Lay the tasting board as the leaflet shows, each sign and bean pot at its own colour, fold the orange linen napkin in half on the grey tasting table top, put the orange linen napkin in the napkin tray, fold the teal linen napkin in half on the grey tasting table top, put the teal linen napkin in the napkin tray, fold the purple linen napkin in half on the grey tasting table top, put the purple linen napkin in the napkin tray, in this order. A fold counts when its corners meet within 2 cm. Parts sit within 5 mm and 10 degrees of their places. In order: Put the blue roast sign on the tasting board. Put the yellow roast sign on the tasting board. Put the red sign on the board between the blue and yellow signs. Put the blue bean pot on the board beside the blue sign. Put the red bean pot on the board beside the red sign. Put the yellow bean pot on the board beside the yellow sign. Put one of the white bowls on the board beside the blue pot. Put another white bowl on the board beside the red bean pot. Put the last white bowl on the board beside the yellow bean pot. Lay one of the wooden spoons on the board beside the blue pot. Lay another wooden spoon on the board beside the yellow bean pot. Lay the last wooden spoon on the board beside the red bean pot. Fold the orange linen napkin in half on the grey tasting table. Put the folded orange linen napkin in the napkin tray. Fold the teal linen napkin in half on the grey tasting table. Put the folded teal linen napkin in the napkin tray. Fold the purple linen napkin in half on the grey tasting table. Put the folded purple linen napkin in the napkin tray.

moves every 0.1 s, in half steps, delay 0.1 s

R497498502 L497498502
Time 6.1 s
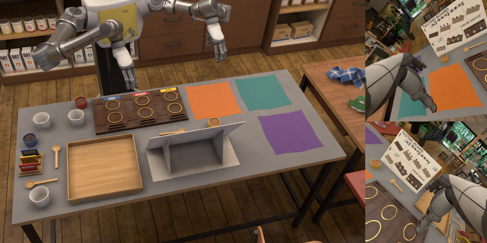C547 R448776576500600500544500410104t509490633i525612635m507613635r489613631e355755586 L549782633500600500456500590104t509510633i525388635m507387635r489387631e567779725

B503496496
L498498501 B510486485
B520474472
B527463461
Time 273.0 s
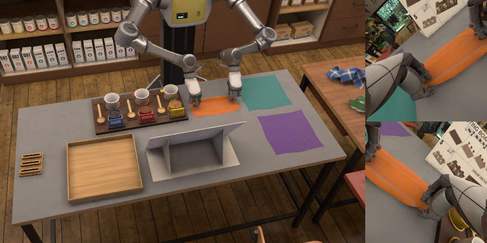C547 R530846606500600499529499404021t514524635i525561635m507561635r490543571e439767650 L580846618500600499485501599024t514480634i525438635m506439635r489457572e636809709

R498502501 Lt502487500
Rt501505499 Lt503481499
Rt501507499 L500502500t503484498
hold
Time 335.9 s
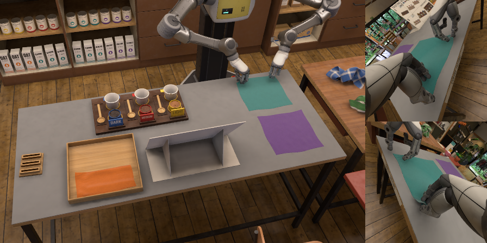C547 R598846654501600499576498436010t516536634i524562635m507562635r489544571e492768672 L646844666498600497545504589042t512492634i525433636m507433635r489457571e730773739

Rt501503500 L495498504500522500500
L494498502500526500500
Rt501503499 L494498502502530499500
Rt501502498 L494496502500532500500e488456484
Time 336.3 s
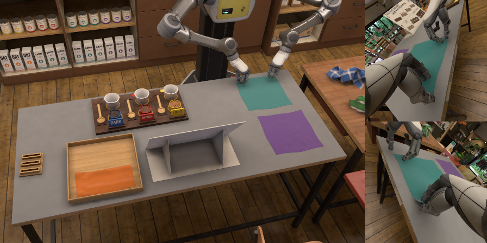C547 R597846654501600499576499436009t516537635i524562635m507563635r489544571e492768672 L646844666498600497558503582042t512492634i525433636m507433635r489457571e730769739

Rt501502497 L494498502500534500500
L494498502500534500500
Rt500500499 L494496502500532500500
Rt500498501 L494496502500528500500
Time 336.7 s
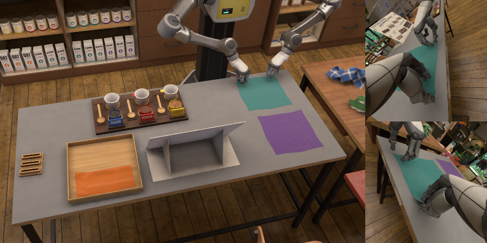C547 R598846654501600499576499436006t517539632i524561635m507562635r489544571e493768672 L644844666498600498576503565042t512492634i525433636m507433635r489457571e727759735

Rt499498502 L494498502502524499500
L496498501502518499500
L497500502500514500500
Rt500499501 L500502503500508500500e481476484
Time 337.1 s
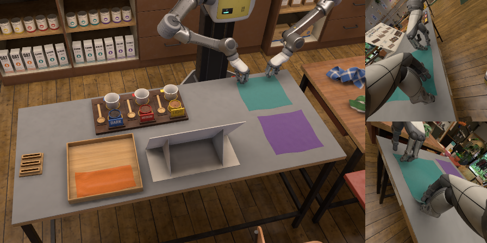C547 R598846654501600499576498436008t516538634i524561635m507562635r489544571e492768672 L643844666497600498586503550042t512492634i525433636m507433635r489457571e722749730

Rt500498501 L500506503
Rt499497501 L497508502
L498512504502502499500
Rt499495502 L500510503
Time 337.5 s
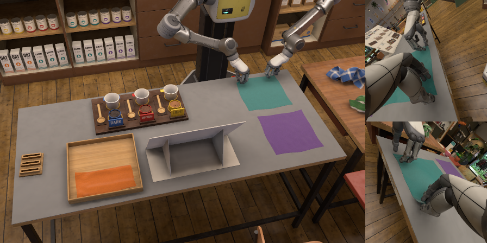C547 R598846654501600499576499436008t516538634i524562635m507562635r489544571e492768672 L643845666497600498588503547042t512492634i525433636m507433635r489457571e720747729

Rt499495502
Rt499494501
Rt499493500
Rt499492500 Lt500501500
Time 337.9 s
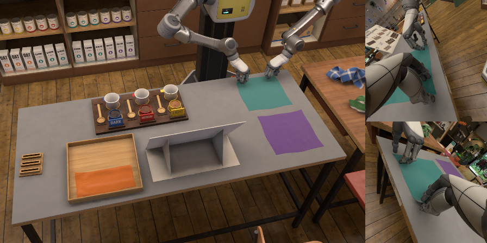C547 R598846654501600499576498436008t516538635i524562635m507563635r489544571e493768672 L643846666498600499589503546042t512492634i525434636m507433635r489457571e719746728

Rt499492500 Lt502485500
Lt504477500
Rt499496501
Rt500501501 L497504502498500501500
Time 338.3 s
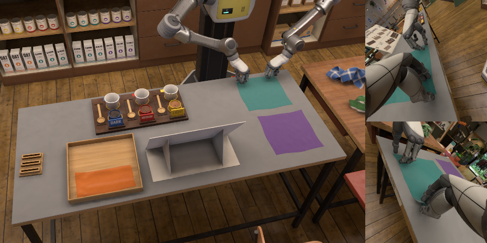C547 R598846654501600499576498436012t516534634i524562635m507563635r489544571e493768672 L644846666498600499589502546038t512488634i525433636m507433635r489457571e719746728

Rt501505501
Rt501508501
Rt502511500 L497504502
Rt502512498
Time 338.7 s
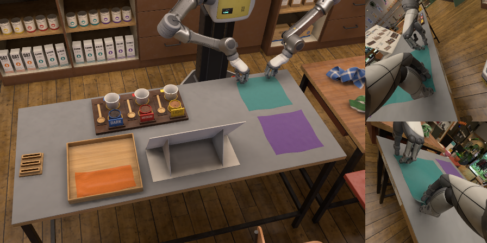C547 R598846654501600499576499436012t516534635i524562635m507563635r489544571e492768672 L644846666498600499589502546026t514475635i525433636m507433635r489457571e720747728

Rt502512496
Rt502508495
Rt500499496
hold
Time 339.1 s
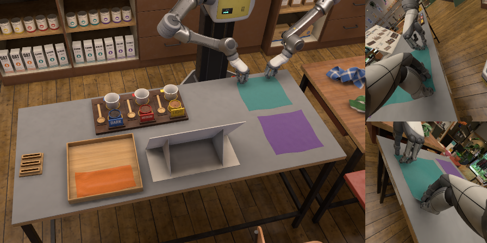C547 R597846654501600499576499436000t518545633i524561635m507562635r489544571e493768672 L643846666498600499589502546025t514475635i525433636m507433635r489457571e720747728

Rt499494502
Rt499496503
hold
hold
Rt500498501 L498504501500500500500
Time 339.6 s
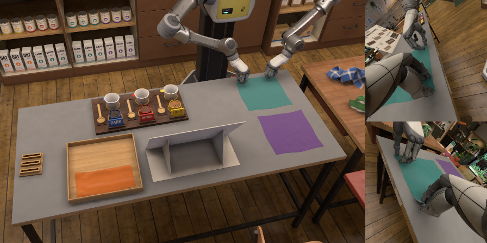C547 R598846654501600499576498436007t517538634i524561635m507562635r489544571e492768672 L643846666498600499589502546025t514475635i525433636m507433635r489457571e720747728

Rt499496501
L497502502500500500500
Rt499494502
Rt499493502
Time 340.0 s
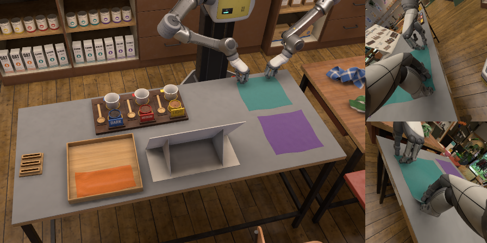C547 R598846654501600499576499436008t516538634i524562635m507562635r489544571e493768672 L643846666499600499589502546023t515473634i525433636m507433635r489457571e719746728

Rt499493502
Rt499492501
Lt501492500
Rt499492500 Lt503484500
hold
